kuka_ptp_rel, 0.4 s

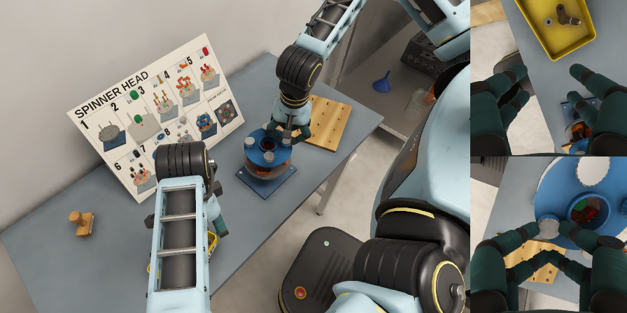R joints 121 19 -113 115 111 -72 66, 361 -32 159, 3 -7 -100, 93 36 0, 17, tips 18 -16 129, 19 17 130, -19 4 125, -19 -4 125. L joints 128 72 -122 125 -79 87 25, 386 275 175, 0 0 -100, 91 -42 0, 46, tips 19 31 131, 19 -31 131, -19 -32 131, -19 31 131. Torso joints 664. Base. Camera 184 406 739, 36 -44 -82, -82 -57 -5

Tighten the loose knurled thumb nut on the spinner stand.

R: PTP_REL {A1 4.89, A2 -2.20, A3 -4.12, A4 0.15, A5 8.26, A6 4.90, A7 44.53}
R: GRIP(2.0)
L: PTP_REL {A1 0.09, A2 -0.06, A3 0.08, A4 0.02, A5 0.11, A6 0.10, A7 0.08}
L: GRIP(45.7)
